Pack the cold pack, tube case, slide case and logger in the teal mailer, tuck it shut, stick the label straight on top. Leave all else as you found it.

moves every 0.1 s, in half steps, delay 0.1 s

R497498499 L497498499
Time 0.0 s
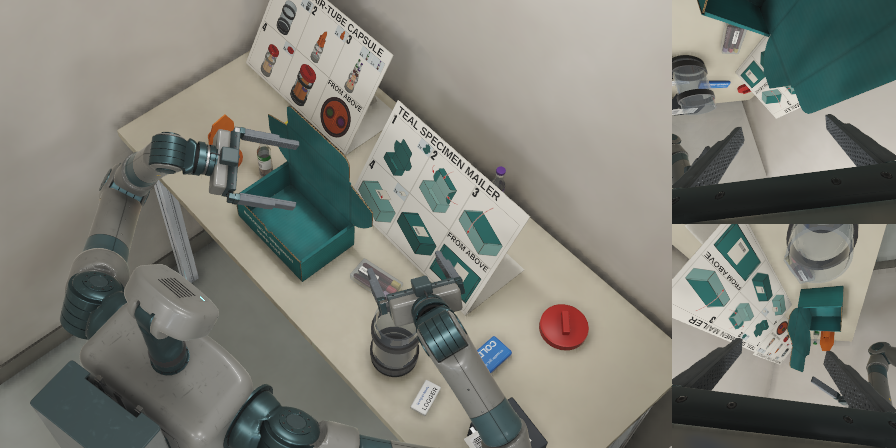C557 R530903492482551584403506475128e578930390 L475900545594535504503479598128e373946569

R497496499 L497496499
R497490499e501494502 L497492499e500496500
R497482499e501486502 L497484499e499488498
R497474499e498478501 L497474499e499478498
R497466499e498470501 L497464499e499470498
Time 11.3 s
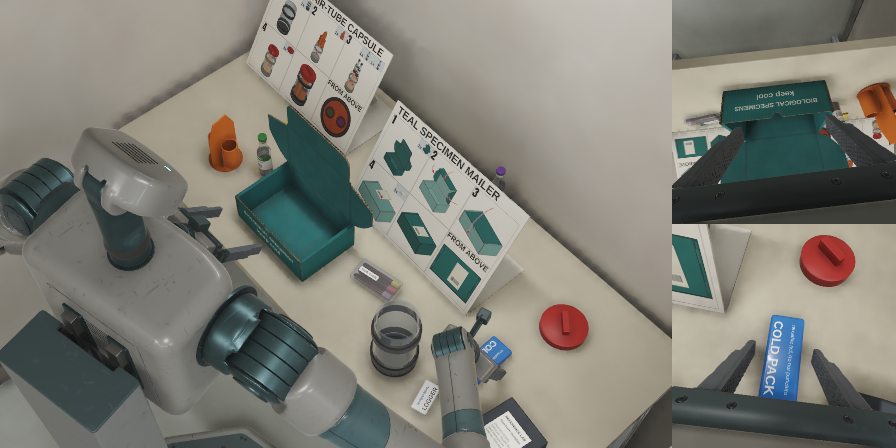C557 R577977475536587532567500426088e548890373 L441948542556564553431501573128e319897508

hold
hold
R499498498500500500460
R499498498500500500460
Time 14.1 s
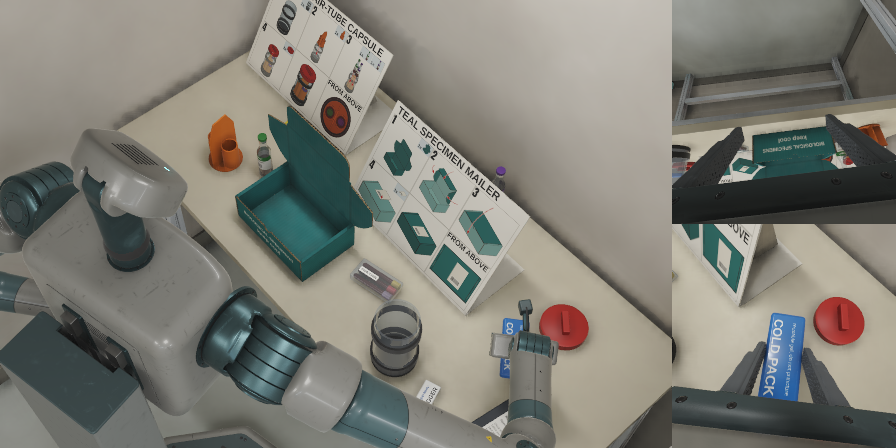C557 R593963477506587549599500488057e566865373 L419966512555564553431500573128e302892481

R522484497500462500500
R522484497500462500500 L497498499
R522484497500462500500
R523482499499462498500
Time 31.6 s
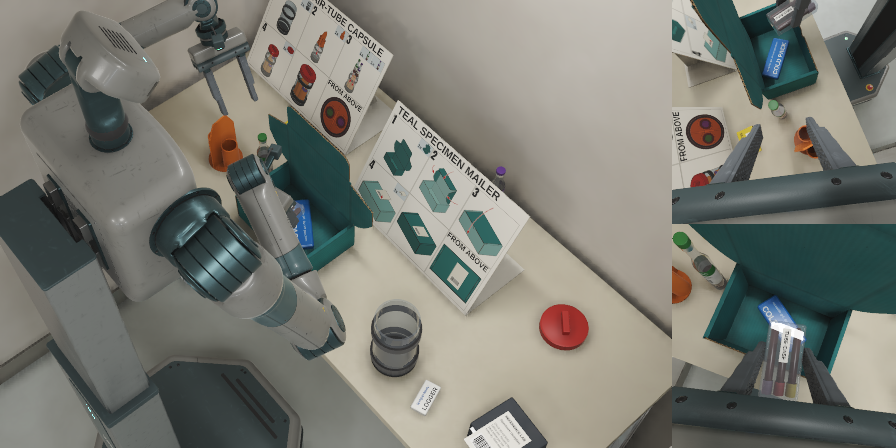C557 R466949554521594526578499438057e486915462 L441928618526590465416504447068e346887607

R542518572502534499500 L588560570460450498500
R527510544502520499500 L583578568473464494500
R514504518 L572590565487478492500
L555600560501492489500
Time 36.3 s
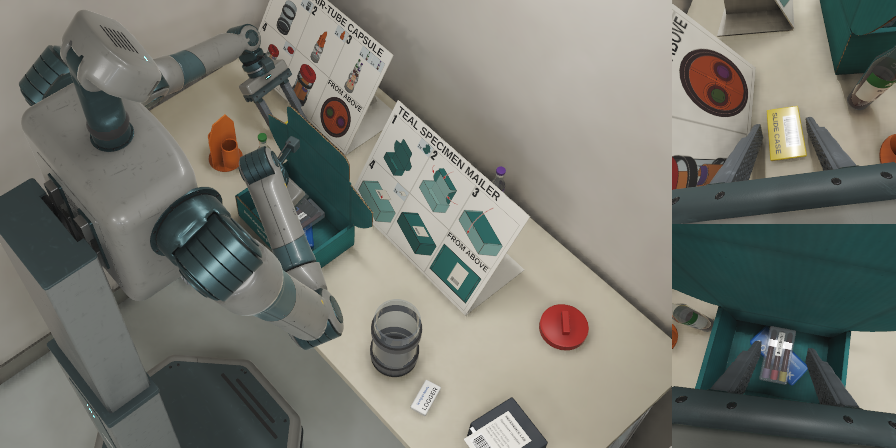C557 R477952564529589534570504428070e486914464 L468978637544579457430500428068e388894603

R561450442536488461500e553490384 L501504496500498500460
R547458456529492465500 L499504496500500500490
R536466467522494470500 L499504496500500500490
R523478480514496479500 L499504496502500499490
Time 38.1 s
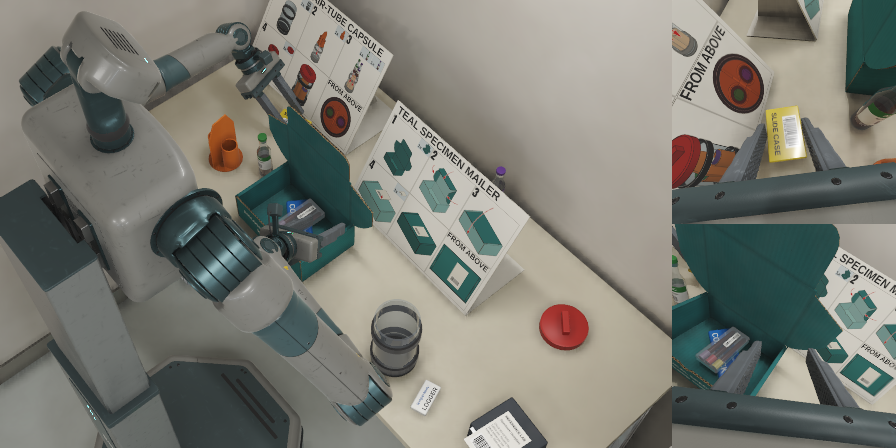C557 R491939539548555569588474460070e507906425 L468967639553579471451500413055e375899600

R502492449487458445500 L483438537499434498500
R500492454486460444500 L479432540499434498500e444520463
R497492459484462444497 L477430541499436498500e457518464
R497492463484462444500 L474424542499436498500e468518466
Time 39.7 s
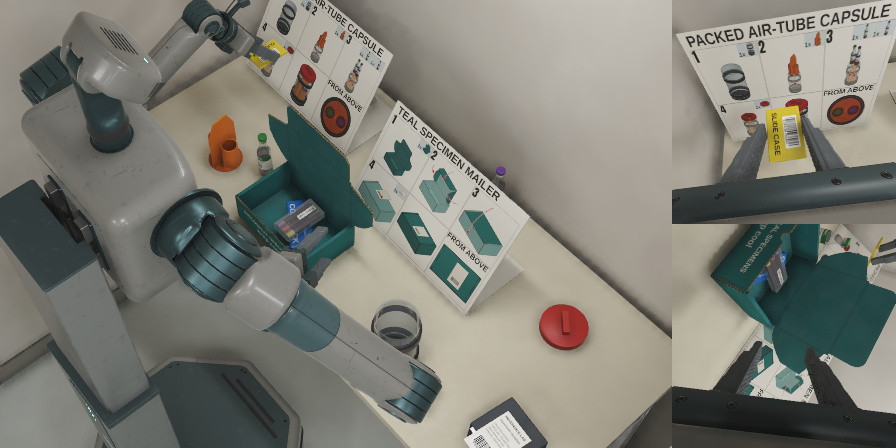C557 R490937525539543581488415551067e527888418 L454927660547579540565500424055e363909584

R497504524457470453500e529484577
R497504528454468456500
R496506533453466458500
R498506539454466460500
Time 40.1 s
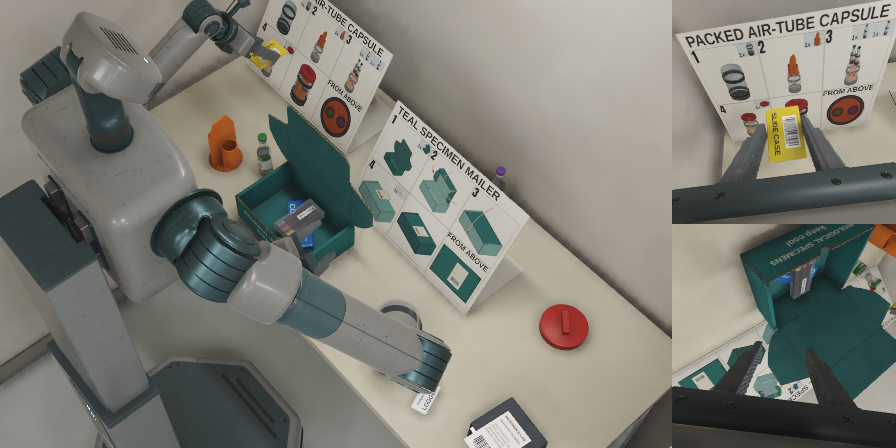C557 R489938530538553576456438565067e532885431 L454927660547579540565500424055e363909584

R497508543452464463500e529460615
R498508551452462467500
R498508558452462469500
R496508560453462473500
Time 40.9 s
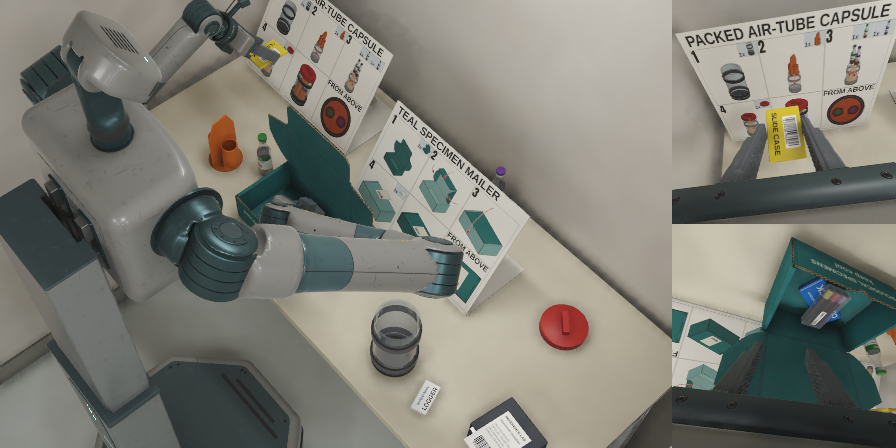C557 R489941548531576557416494554067e540869469 L454927660547579540565500424055e362909584

hold
hold
hold
hold
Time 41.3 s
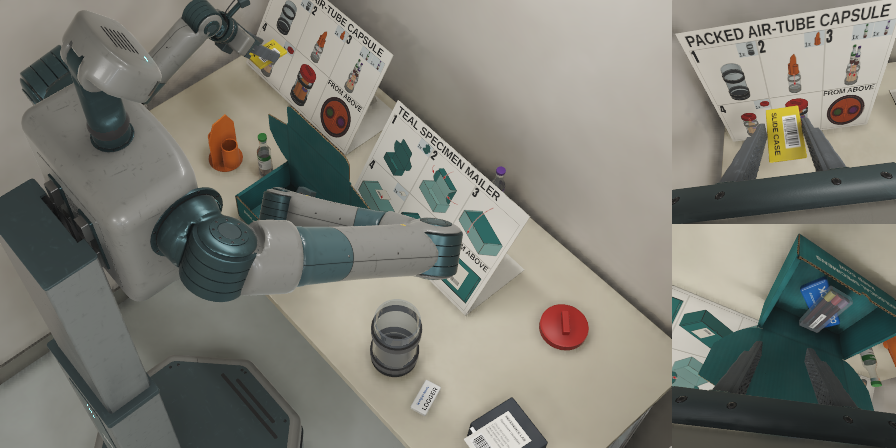C557 R488941551530579554413500549067e540865476 L454927660547579540565500424055e362909584

hold
hold
B493498500
B480495500
R498496492 B466491500
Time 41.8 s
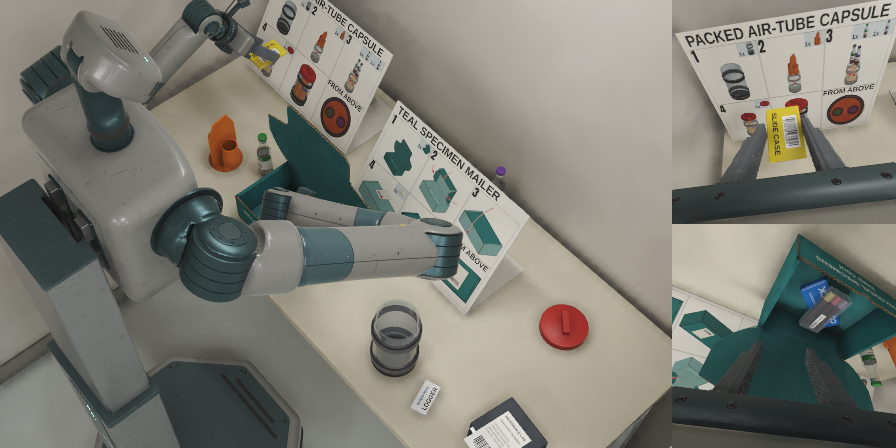C557 R488942551530579553413500549067e539865476 L454928660547579540565499424055e362909583

B455488499
B447486499
L498494494502500499500 B442484499
B442484499
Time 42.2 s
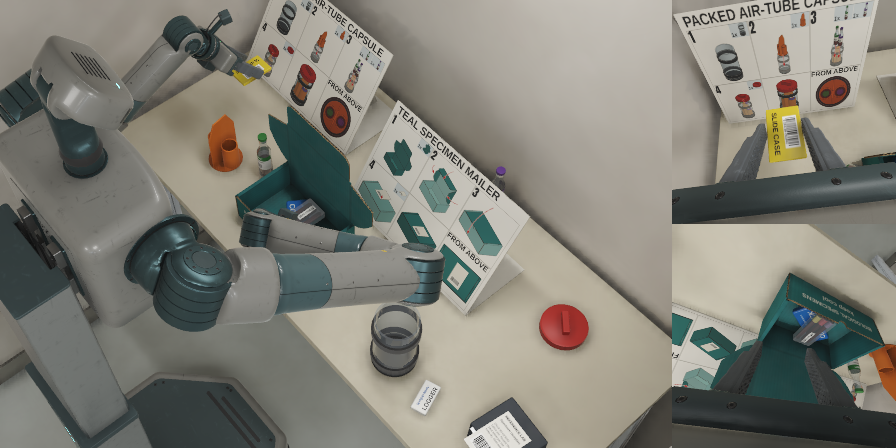C557 R477941535530579554413500549067e529865460 L443927644547579540565500424055e351909567

B445485499
B452487500
B462490500
B474493500
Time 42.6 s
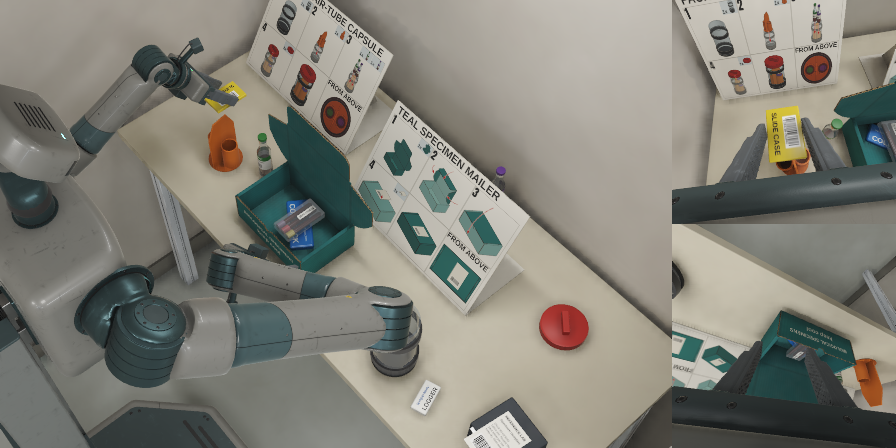C557 R464941514530579554413500549067e515865439 L429927623547578540565500424055e338909547

B488497500
hold
hold
hold
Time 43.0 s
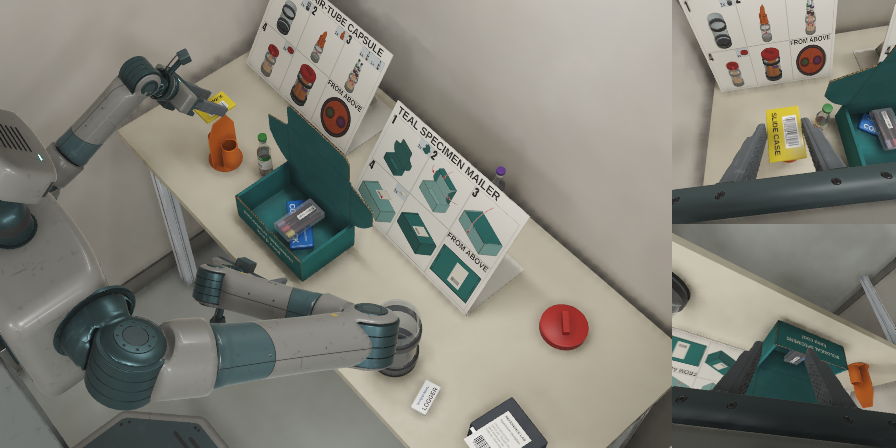C557 R460941508530579554413500549067e511865433 L425927617547578540565500424055e334909542

hold
hold
hold
hold
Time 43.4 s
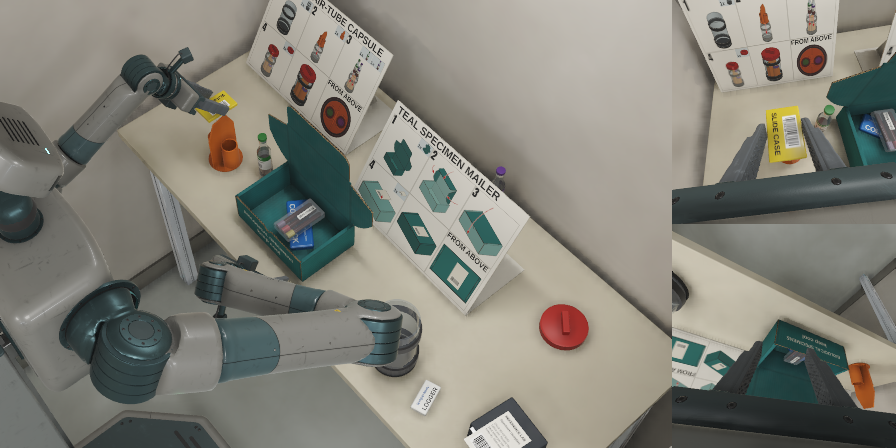C557 R460941509530579554413500549067e511865434 L426927618547578540565500424055e333909542

hold
L502500499
hold
hold
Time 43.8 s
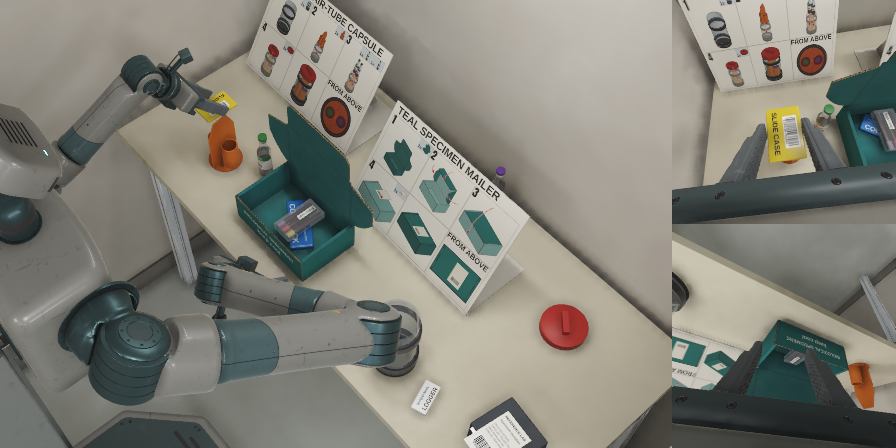C557 R460941509530579553413500549067e511865434 L426927618547579540565500424055e334909542

R516496472497500503500 L517498475
R535498447494500508500 L536500455
R558502418492498513500 L558504431
R569506402490498516500 L570506417
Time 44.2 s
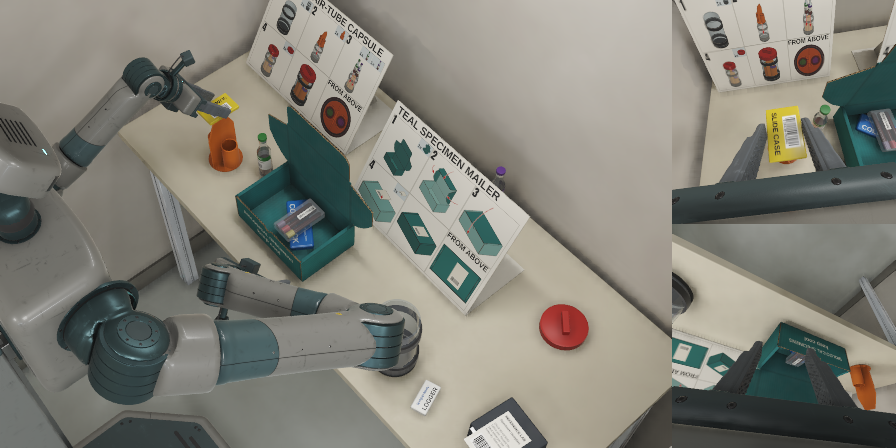C557 R462941506529580552413500549067e513863430 L428928615547579540565500424055e335910540

R577512395488498516500 L577512408500502500500
R579518394490498514500 L579518405
R584524397491498511500 L579526407
R587526398492498509500 L579532407
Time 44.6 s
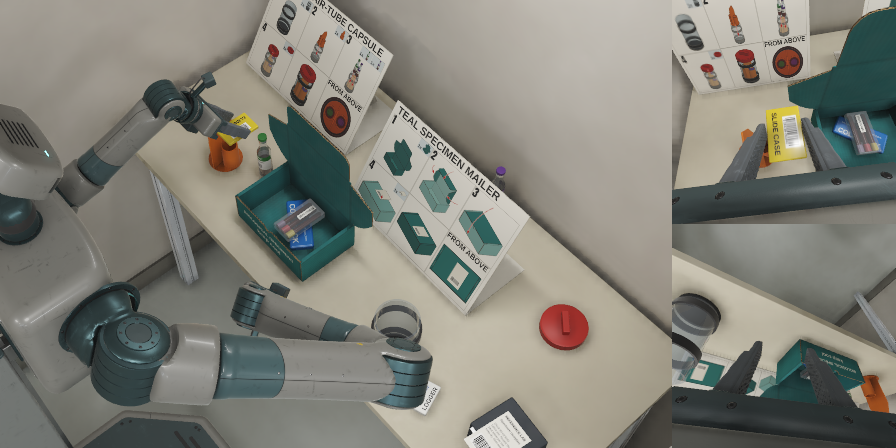C557 R475943489521585548413495548067e522854408 L441930600547579540564500423055e344914533

R593528403 L580538409
R596528406497500505500 L579542412
R600528413500500500500 L577548414
R604526418501500497500e485474387 L574554417
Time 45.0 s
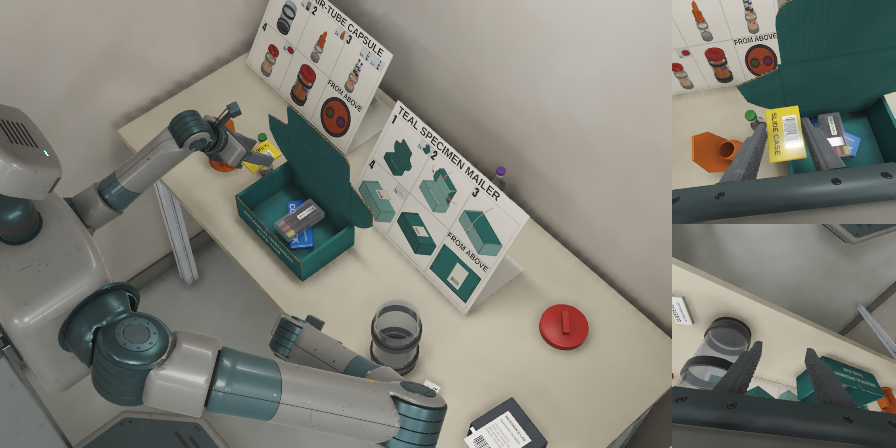C557 R493949470517588545413492548067e524843380 L456937583547579540564500423055e355918520

R608526423504500494500 L568556423500500500500
R614526430506502492500 L560554432
R619524438509502489500 L549546444
R623524450510502486500 L540540455
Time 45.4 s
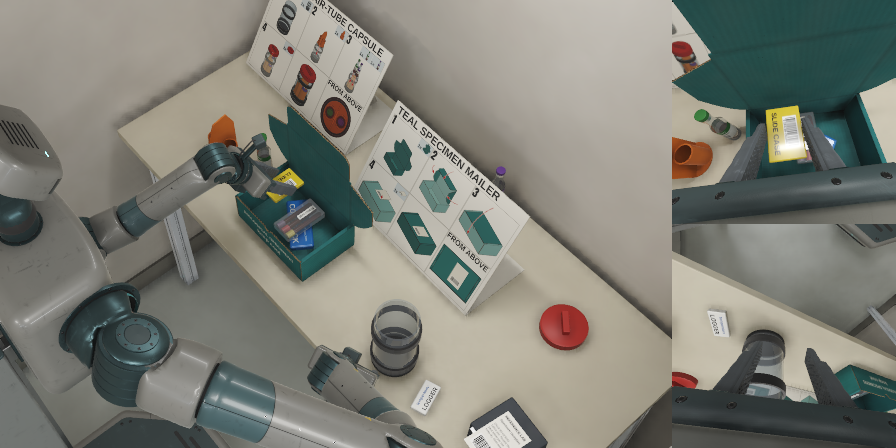C557 R509953458519586547412493548067e521841366 L467946571547579540564500424055e361919512

R620522461510502484500 L523526474
R613520472510502484500 L510512486
R598518483508502487500
R579516489507502489500
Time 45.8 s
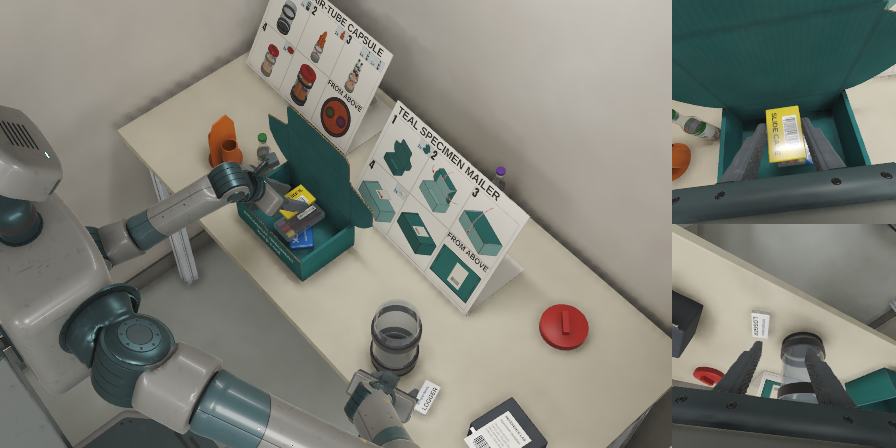C557 R530958451526582551412497548067e518841358 L473951566547579540564500424055e364919508

R549510495
hold
R506498500
hold
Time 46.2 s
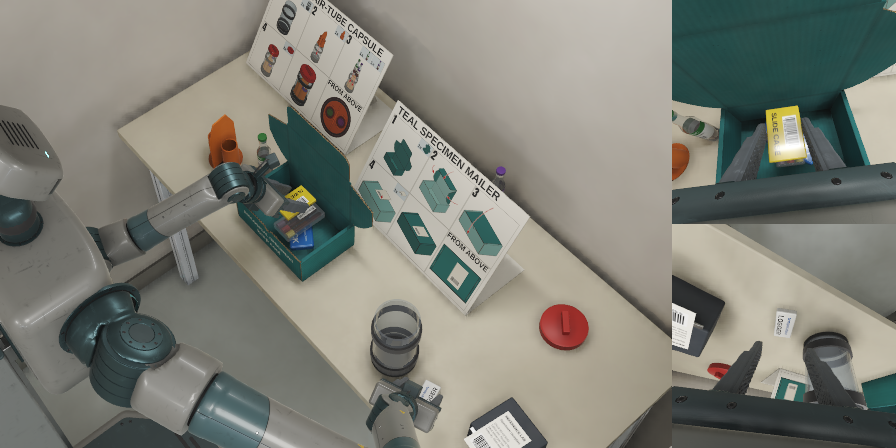C557 R541960449529579554413499549067e517843357 L473951565547579540564500423055e364919508

hold
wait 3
R494496502 L496498501
L495498504
hold
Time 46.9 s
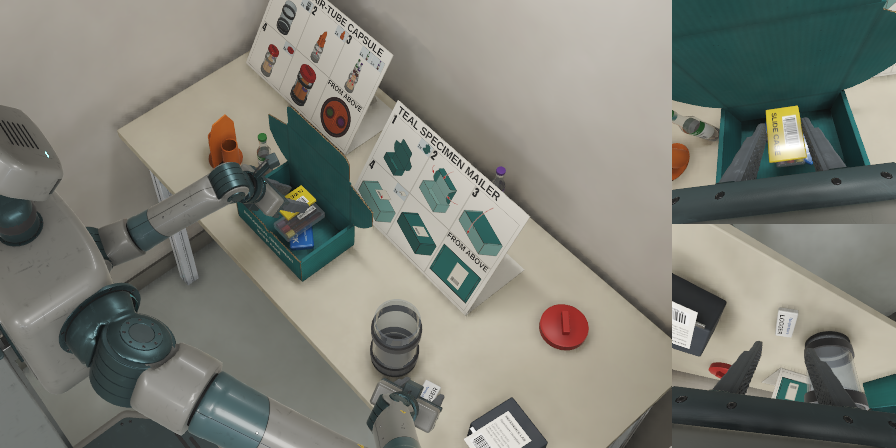C557 R541960449530579554413500549067e517843357 L473951565547579540564500423055e364919508

R496498501
hold
hold
hold
L506518504
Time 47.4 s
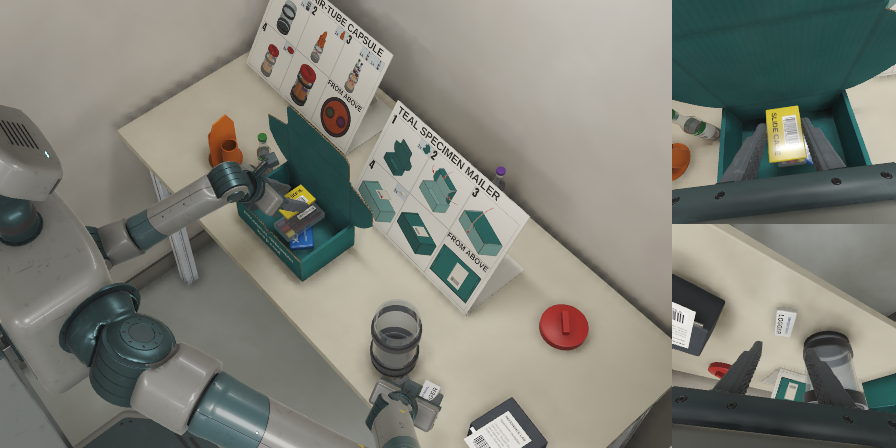C557 R541960450530579554413500549067e517843357 L472951566547579540564500423055e364919508

L511538509
L511558507
L506564504
L500560500
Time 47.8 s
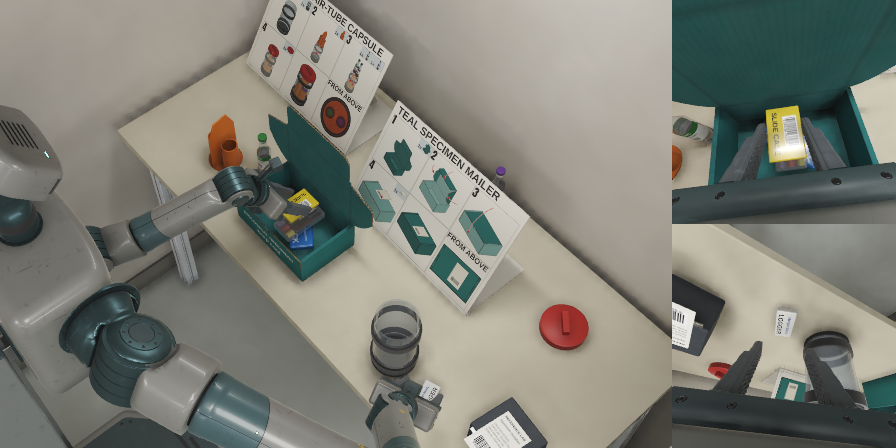C557 R541960450530579554413500549067e517843357 L474958567547579540564500424055e365919508

L497550499
L496536499
L496524501
L496514501
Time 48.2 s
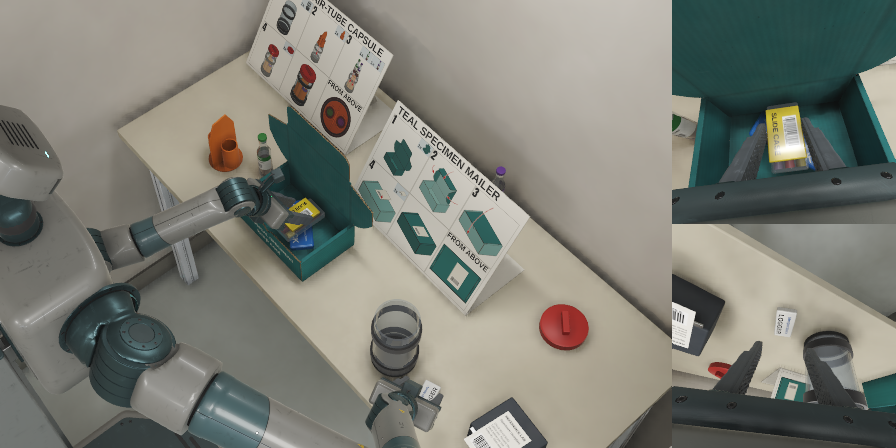C557 R541960450530579554413500549067e517843357 L474967567547579540564500423055e364920507

L498504501500500500513
hold
hold
hold
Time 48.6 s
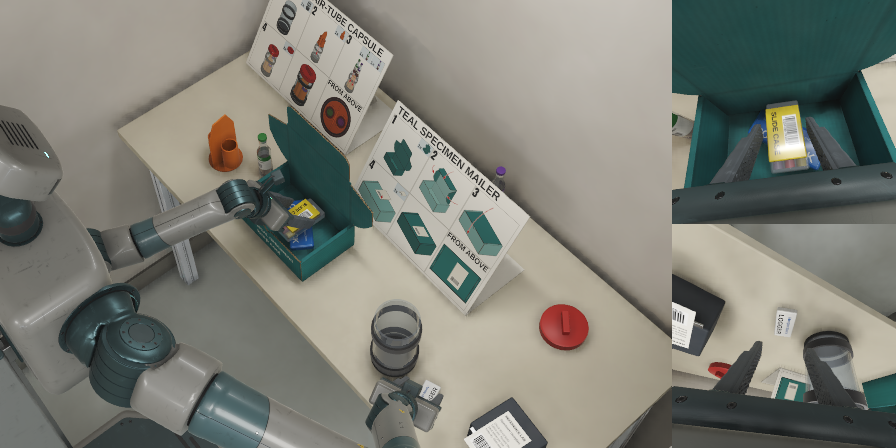C557 R541960450530579554413500549067e517843357 L474968567547579540564500423068e364920507

hold
hold
R505526509 L490474495
R511554520501502497500 L481448487
R514572525 L473420481501500497500
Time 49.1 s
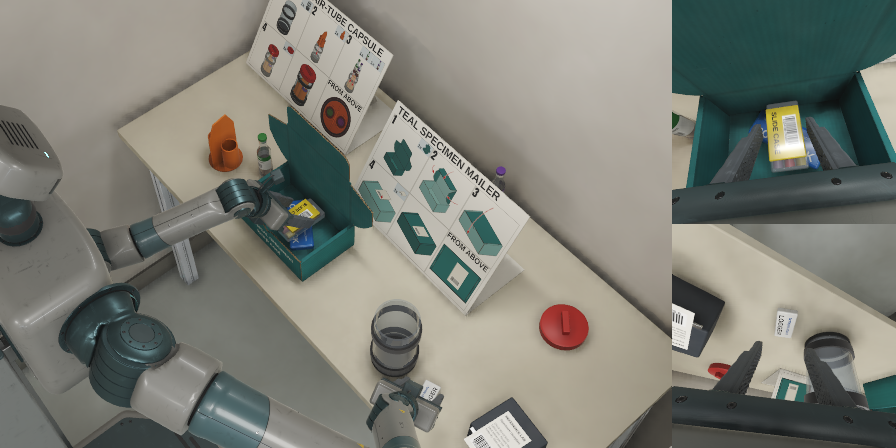C557 R542963450530579554413500549067e517844358 L474966566547579540564500423068e364920507

R512570525 L467410477504504494500
R511560522500502500500 L455422472512512486500
R508548518 L441448468518520477500
R504534513 L436470470517526475500
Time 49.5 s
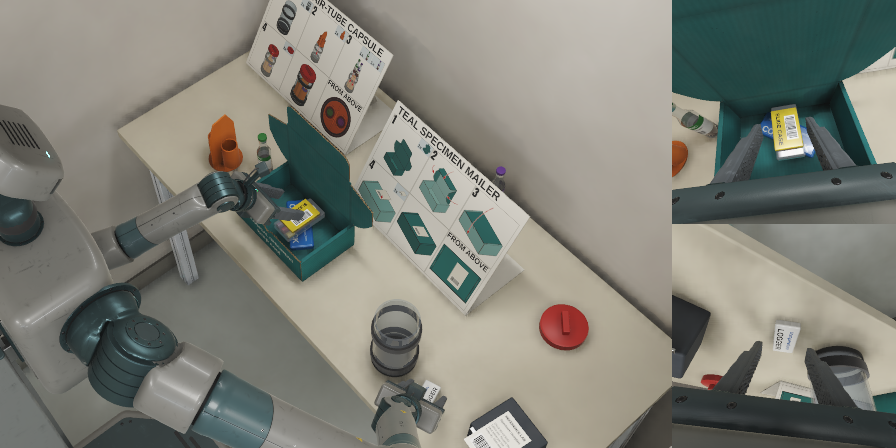C557 R544975455531579554413500550067e516855364 L468953562552575541561500421068e358921505

R501522508499500498460 L443480472514526479500
R499510504499500498460 L463488483510518484500
R501504502500500500460
R501502502500500500490
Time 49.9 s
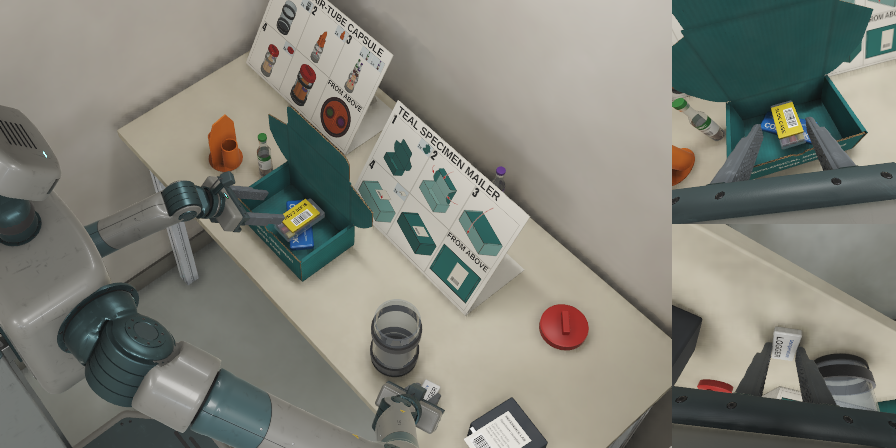C557 R545978456531578553413500550037e515859368 L459950558565565539551500414068e337921505

R500502500500500500490
R498502501500500500490 L497500499
hold
hold
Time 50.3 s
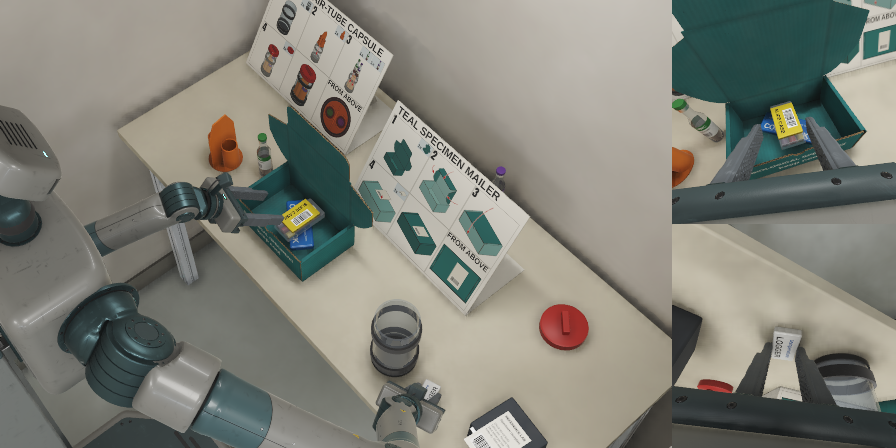C557 R545978456531578554413500550037e515859368 L459950558566564539550500414068e335921505

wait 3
R498472501 L474498490
R498442501 L448498477
R497400499500504500500 L416498462
R492376496500508500500 L399496453
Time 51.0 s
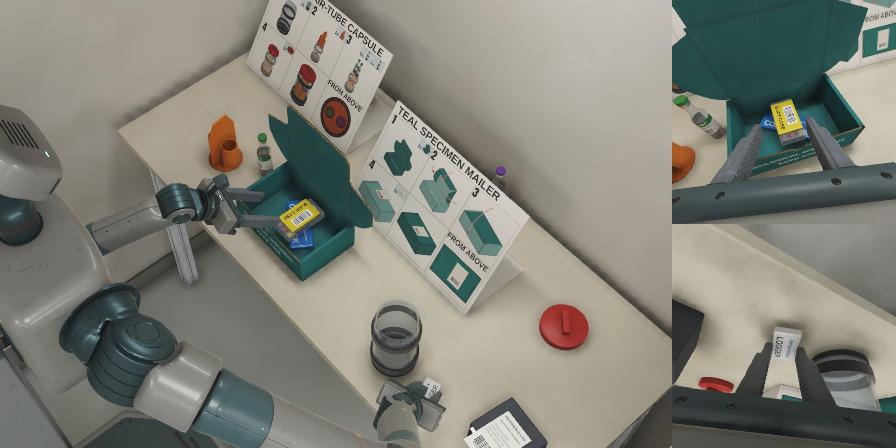C557 R545975456531578554413500550037e516856367 L456950557566564539550500414068e332921503

R490362495500512500500 L387498448500502500500
R489360493500514500500 L384498447
R485362492500516500500 L384500447
R477364495500518500500 L386500446
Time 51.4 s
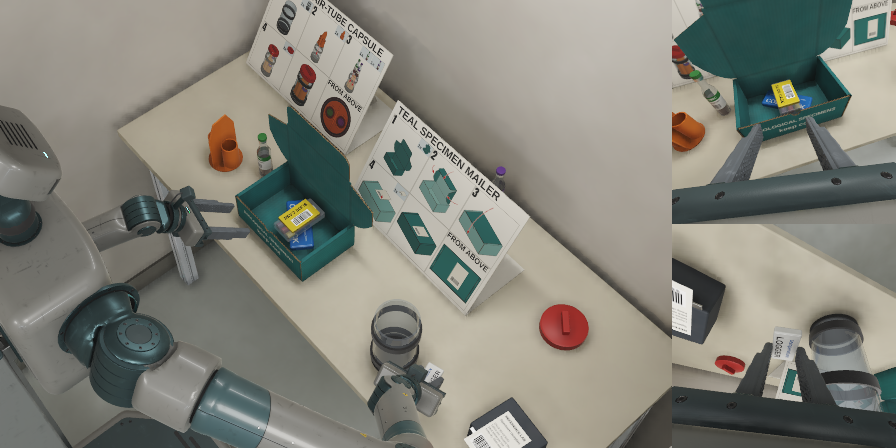C557 R544953455535578552417500555037e519840361 L438949548566564538550500413068e313918496

R465366501500522500500 L391498449
R451372512500524500500 L401498454
R433390532500524500500e513470521 L414498463
R421414555500524500500 L431500470
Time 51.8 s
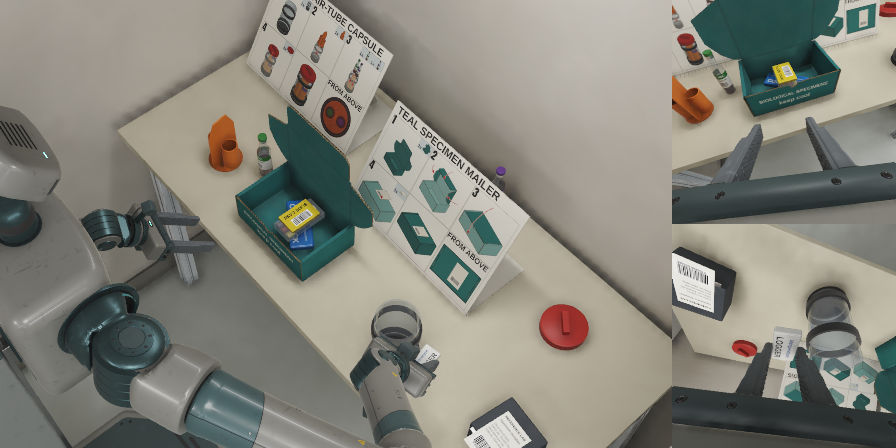C557 R539930455541578547424500565037e519829354 L419949539566564538549500413068e294910487

R415440580500520500500 L456500481
R414462597500516500500
R415482607500512500500
R417492613500508500500
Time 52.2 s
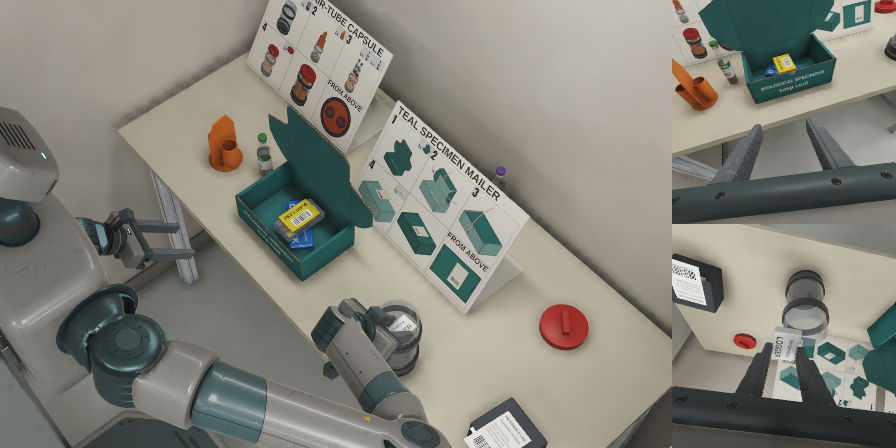C557 R524918469546578541433500575037e526831375 L410949535566564538550500413068e285904482

R419502614500506500500e514536668
R424508617500504500500 L496498499
R427516618
R429520618500502500500
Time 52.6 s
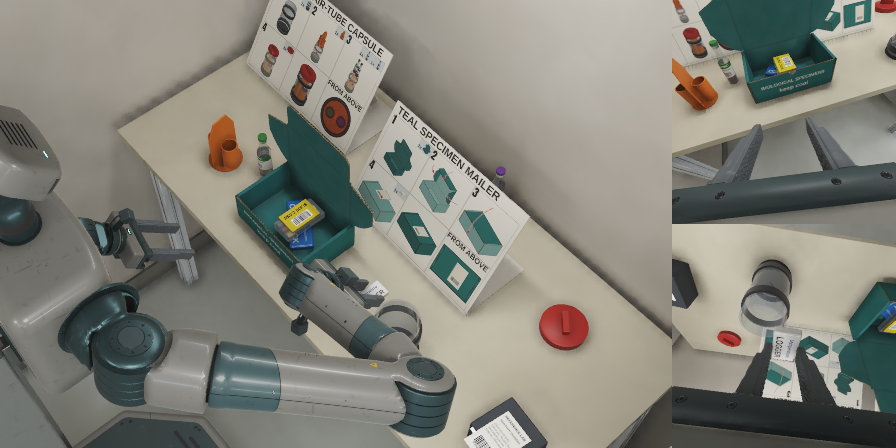C557 R513919486548579540436500577037e528836396 L410949535566564538550500413068e285904482

R431526619
R433528618
R435534618
R434536616
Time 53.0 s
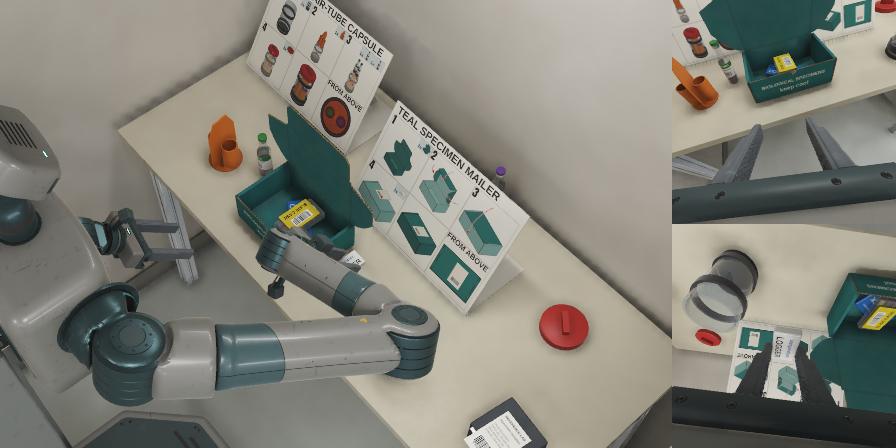C557 R502923507548579539437500578037e523843422 L410949536566564538550500413068e285904482

R436542615
R438544615
R440548614e429538607
R441552611e425536600
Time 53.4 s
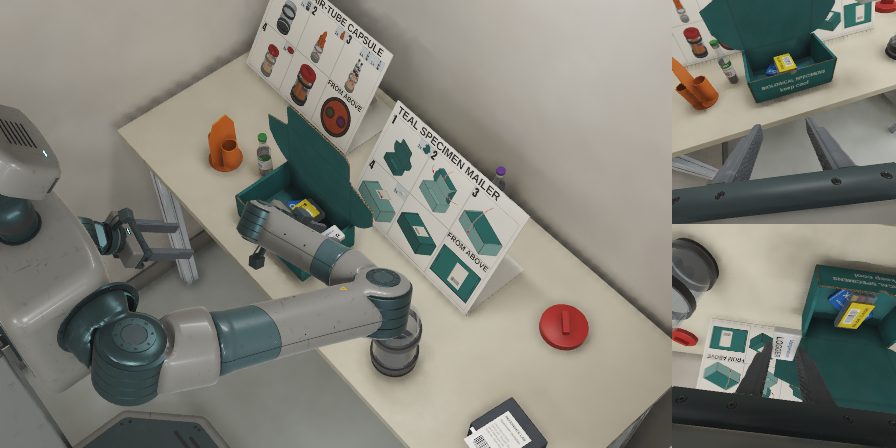C557 R491930528548579538437501578037e513851443 L410949536566564538550500413068e285904482

R441554610502498499500
R442558607
R447556601
R452556591502496499500
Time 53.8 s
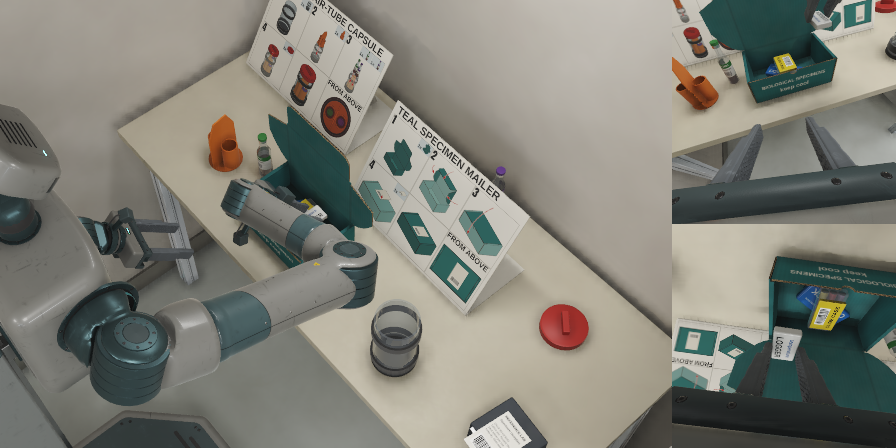C557 R481940547548579539437501578037e499857460 L410949536566564538550500413068e285904482

R459550581
R465544566
R478528543
hold
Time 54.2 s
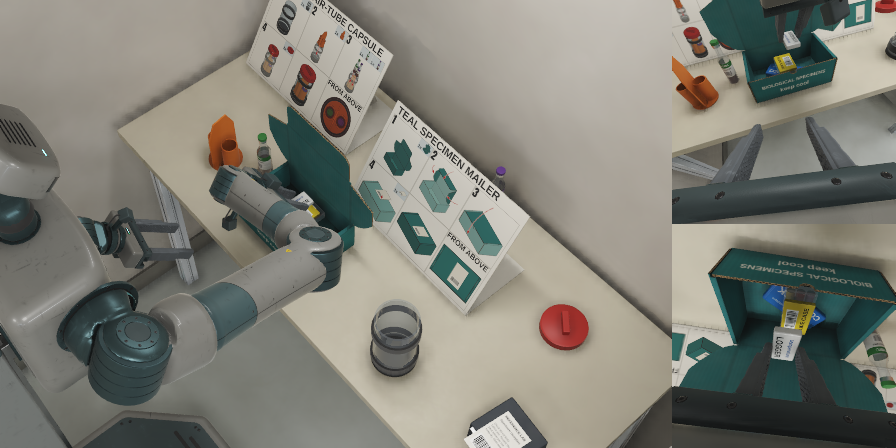C557 R473949563548578539436501577037e485864471 L410949536566564538550500413068e285904482

R499502503
R499498498501498502500
hold
hold
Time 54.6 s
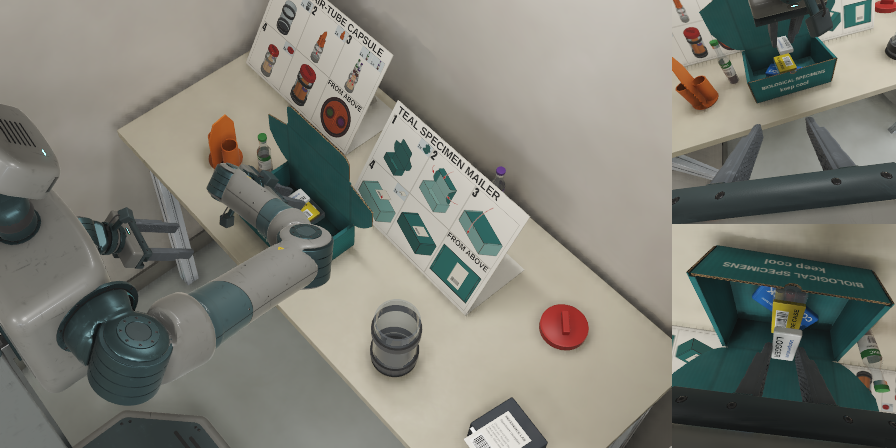C557 R472951565548578540436500576037e482865473 L410949536566564538550500413068e285904482

hold
hold
R501498496
R503498495 L501500496
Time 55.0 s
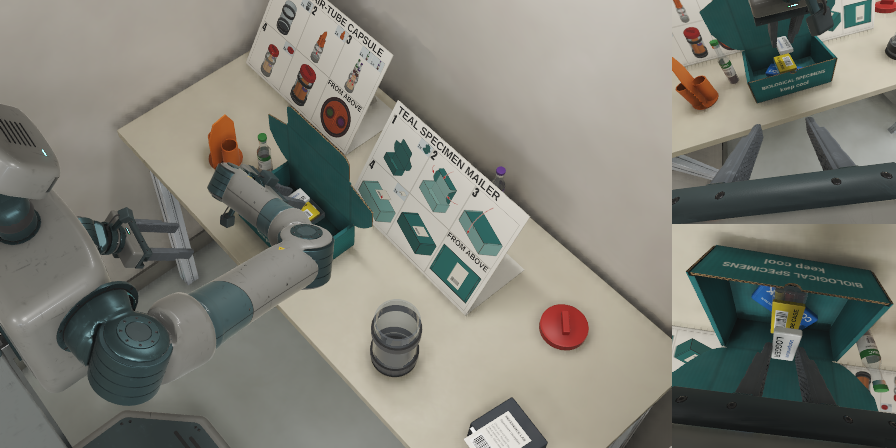C557 R472951565547579540435500576037e482865473 L410949536566564538550500413068e285904482

hold
R503498495
R501498496 L501498496
hold
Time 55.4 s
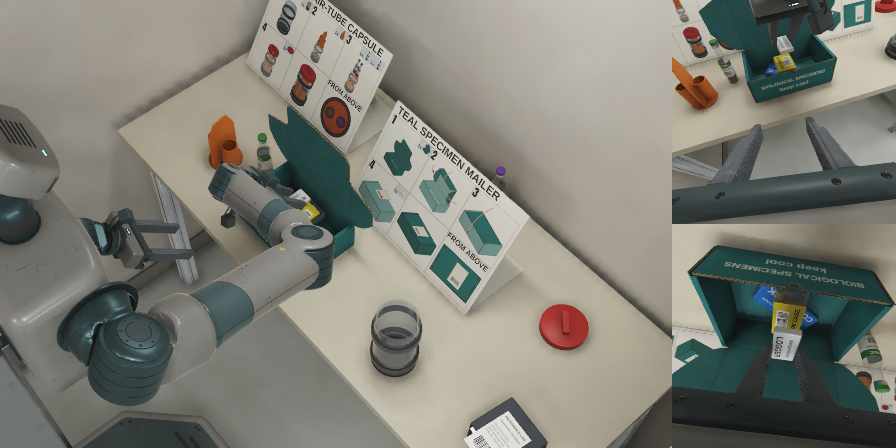C557 R472951565547579540435500576037e483865472 L410950536566564538550500413068e285904482

hold
R510512505
R517526513
R517546513
R508554506500500500500
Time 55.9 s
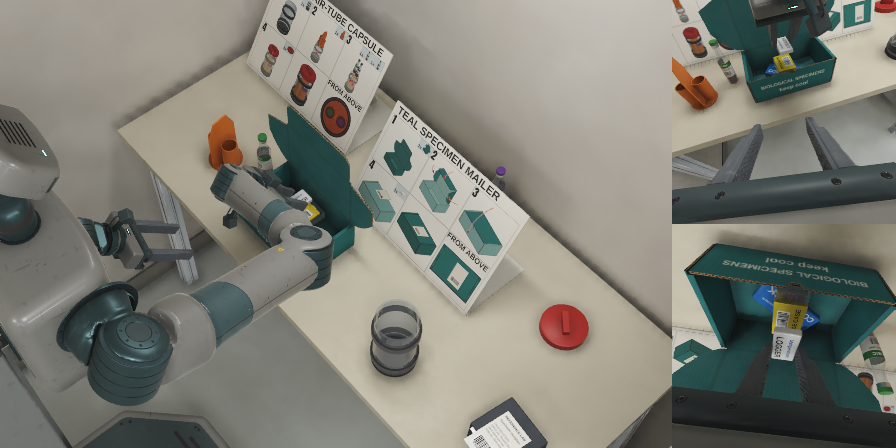C557 R474953566547579540435500576037e482866472 L410950535566564538550500413068e285904482

R502554499
R501544497
R499532498
R499520496
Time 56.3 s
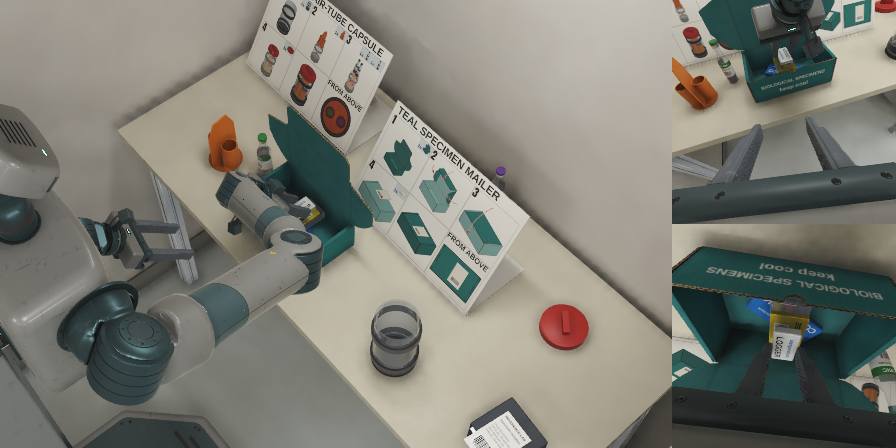C557 R475963567547579540435500576037e477871473 L410950535566564538550500413068e285904482

R499512496
R501504497500500500513
R501500497
hold
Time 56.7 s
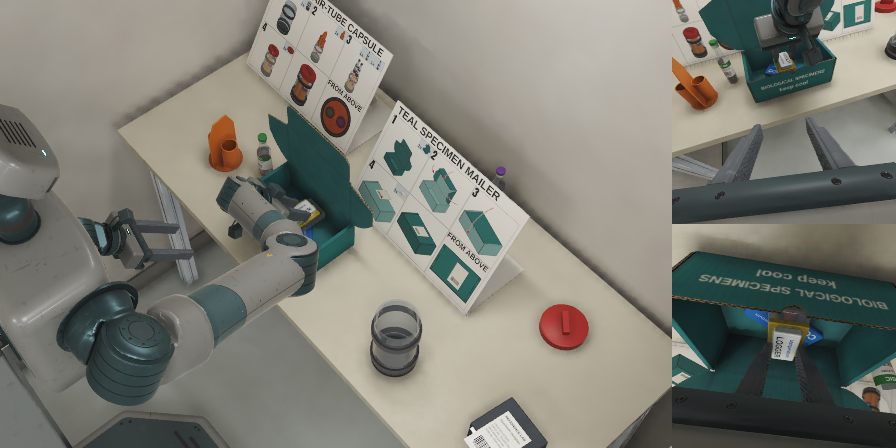C557 R475966567547579540435500576038e475872473 L410950535566564538550500413068e285904482

hold
hold
hold
R490470489 L511478515499508498500
R481442481502502499500 L522456535499518498500
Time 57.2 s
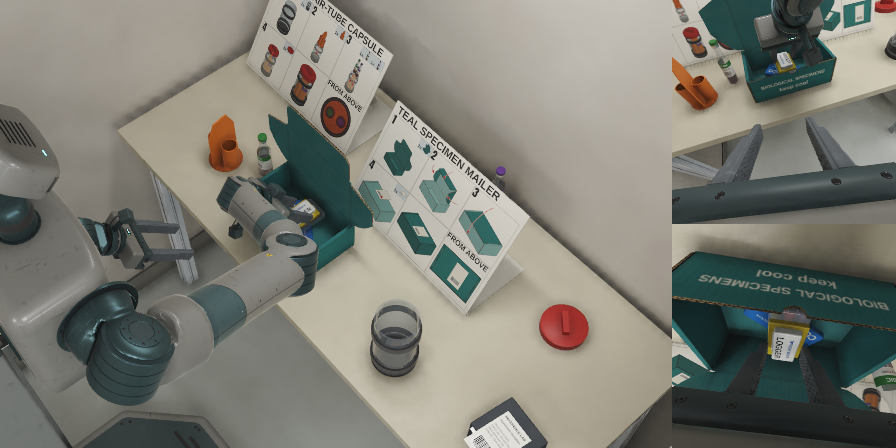C557 R475966567547579540435500576050e475872473 L410950535566564538550500413068e285904482

R472412473503508501500e542458499 L535436556501528497500
R466398467501514504500 L545426567503534497500
R467386458502526508500 L552422576505540496500
R471380450502536512500 L556422581506544498500
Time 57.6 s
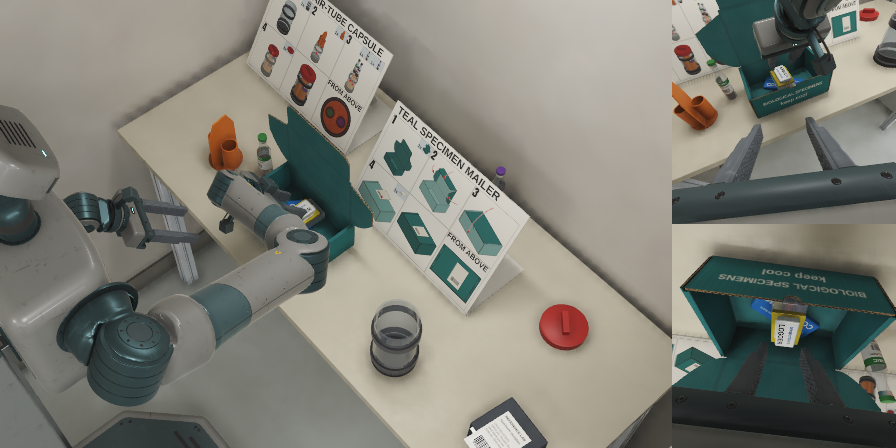C557 R471954564548579539438499579050e481867472 L415941543572563529537500407068e284903505

R481380441505546515500 L556426583506548500500
R494380437506552519488 L557430585509550501470
R508390432509558522500 L554438583509548503500
R523400434510560524500 L552444582510544505500
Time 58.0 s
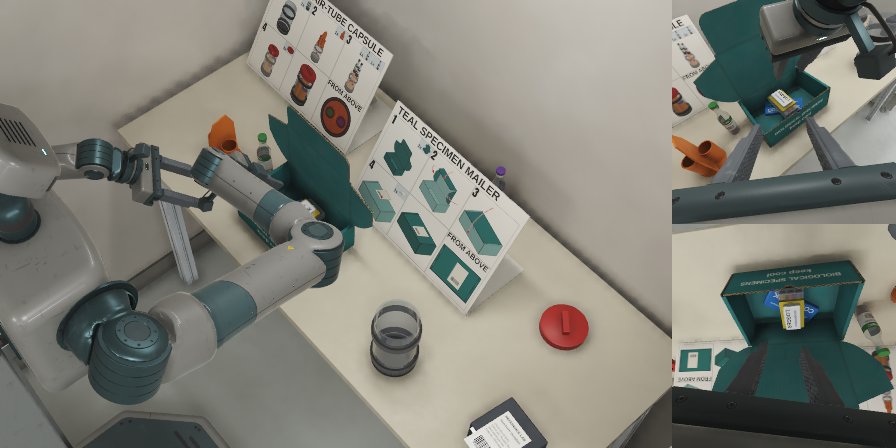C557 R467934555549582530459492591048e487861471 L425929558578562511511504401064e288889544

R538416435511562528500 L549452579511542507500
R549432438512560530500 L545456576509540510500
R560446445513558534500 L544462576510540511500
R564458452514556536500 L544464578511540515500
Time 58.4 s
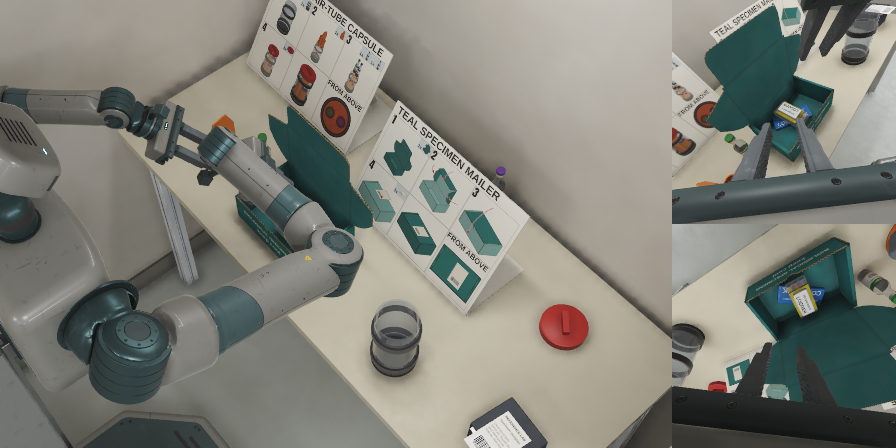C557 R472919544544588519495481598038e495859464 L434921572576565495485510402038e299871569

R572470462513554540500 L549468585512544519500
R574482470514552542500 L552474590512546524500
R582494480512550544500 L554484594511548528500
R585502489511548547500 L552498595510548532500
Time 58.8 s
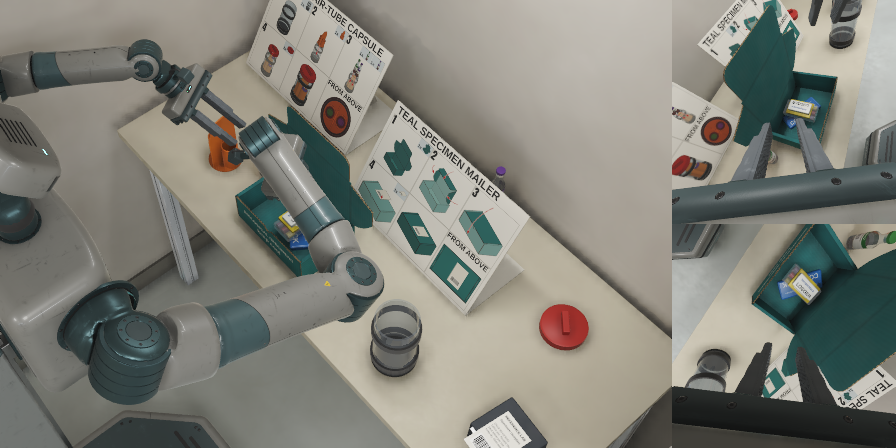C557 R484913538528595515531477592038e503861452 L442916587565573482460513409038e315865580

R589516503510546549500 L547516588510544532500
R592526512510542549500 L542532577509540533500
R590536519508538546500 L533546563507532529500
R583540522507532540500 L527552550506526525500
